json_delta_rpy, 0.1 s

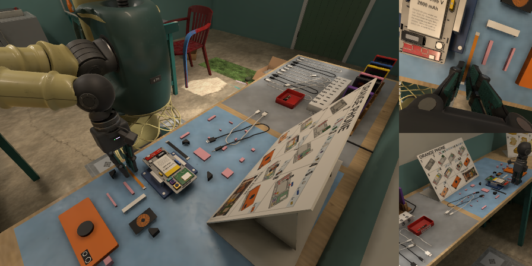R 534 -345 22, 13 -1 -99, -1 -100 1, 14. Base. Camera 947 -449 480, -53 52 -67, 70 71 -1

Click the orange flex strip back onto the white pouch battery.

{"arm": {"position": {"x": 0.1, "y": -0.3, "z": -0.2}, "grip": 0.00}}
